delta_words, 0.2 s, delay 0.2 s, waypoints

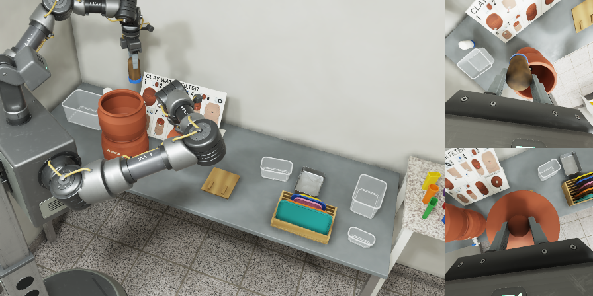R -39 1092 1242, 24 85 47, 89 0 -45, 41. L -299 1055 1613, 0 100 0, 40 0 -92, 48. Base. Camera 1523, 4 68 73, 100 -6 0

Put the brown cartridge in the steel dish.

R left 3 up 3 away 1 tipaway 0 close 10 L left 3 up 1 away 1 tipaway 0 close 10 B501500458
